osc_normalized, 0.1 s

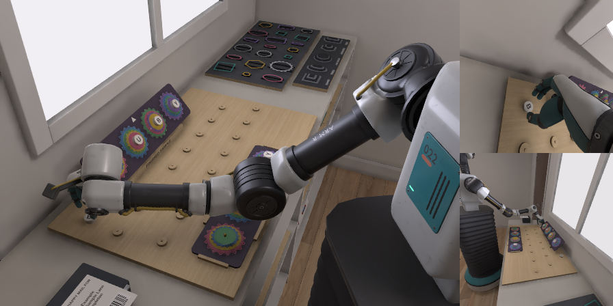R 623 -372 54, 1 -2 -100, 57 -82 2, 38, tips 15 21 124, 24 73 125, 6 73 125, -10 40 66, -21 39 59. Base. Camera 397 357 756, -12 -78 -61, -99 13 2

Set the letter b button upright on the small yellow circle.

[-0.001, 0.000, -0.044, 0.000, 0.000, 0.000, 0.21, 0.000, 0.000, 0.000, 0.000, 0.000, 0.000, 0.000, 0.000, 0.000, 0.000, 0.000, 0.000, 0.000, 0.000, 0.000, 0.000, 0.000, 0.000]
